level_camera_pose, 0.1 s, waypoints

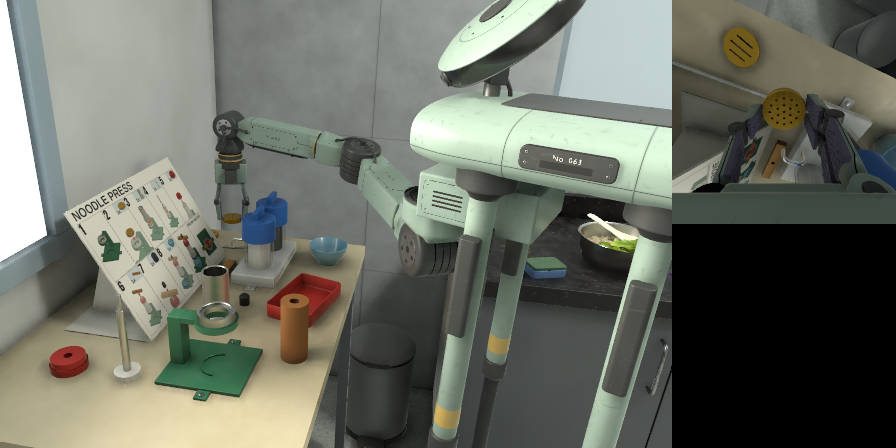R -267 543 1398, 0 100 0, 98 0 19, 55. Base. Camera 644, 2 37 93, 100 -4 0
R433636599500600500598500519055 B500500500

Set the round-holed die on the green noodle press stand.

R433622591500600500592500540046
